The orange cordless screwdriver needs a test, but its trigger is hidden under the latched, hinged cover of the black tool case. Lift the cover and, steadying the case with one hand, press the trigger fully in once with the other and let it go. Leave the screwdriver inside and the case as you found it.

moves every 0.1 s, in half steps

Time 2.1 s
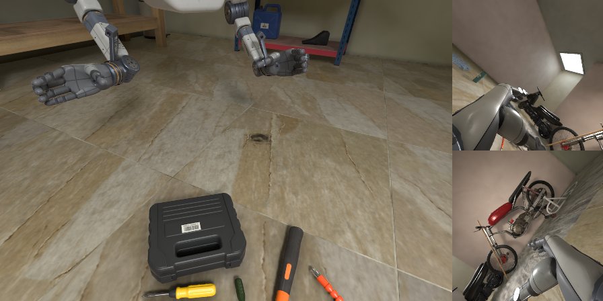C535 R421544371534492406406497466096t515488623i521606624m504606625r487607622l472604602e396504455 L538541418461486409412533533096t515512623i521394624m504394625r487393622l472396602e512521517

hold
Lm500502500
Li498500500m500519499r500511501l500502501
Li496500500m500544485r500542494l502524507
Li495500500m502554462r502563467l506554496
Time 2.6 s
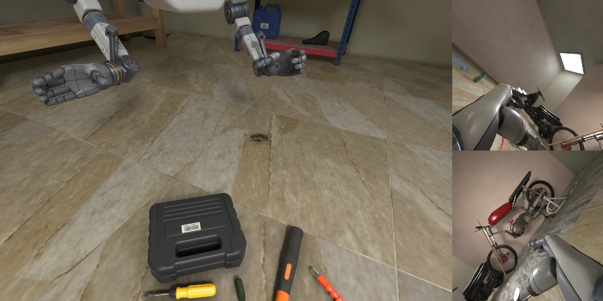C535 R421544371534492406406497466096t515488623i521606624m504606625r487607622l472604602e396504455 L538542418461486409412533533090t515512623i519395624m504418622r487412622l472403606e512521517

Lm502539457r503549448l507560468
Li498500500m502516470l505537455
Ll501510466
Lm500501494
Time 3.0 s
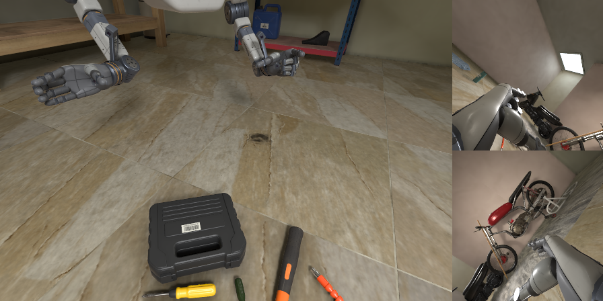C535 R421544371534492406406497466096t515488623i521606624m504606625r487607622l472604602e396504455 L538541418461486409412533533071t515512623i515395624m506456578r490460571l479462566e512521517

Lm500500496r500500498l500498495
Rt500499499i500502499 Lr500499496l501499497
Rt500492497i500509496m500505498r500503499
Rt499485492i500515491m500514492r500509495l499505497 Lr500500498l500500499
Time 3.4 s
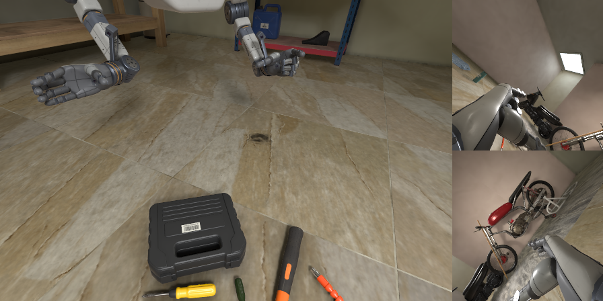C535 R421544371534492406406497466096t515486622i521607624m504608625r487607621l472604602e396504455 L538541418461486409412533533072t515512623i515394624m506456575r490460567l479461560e512521517

Rt501480487i500521485m500516489r500515490l499511492 Lr500500499
Rt501485488i500515488m500514488r500516488l498517485
Rt500491492i500510491m500509492l499513488
Rm500508494r500508494
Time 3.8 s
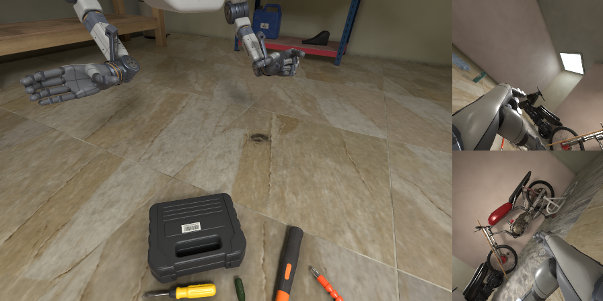C535 R421544371534492406406497466096t516466609i521628609m504626611r487625609l470620589e396504455 L538541418461486409412533533072t515512623i515394624m506456575r490460566l479461560e512521517

Rt500498497r500506495l499504495
Rt500499498l499503496
R503500500
R512502494500494500500
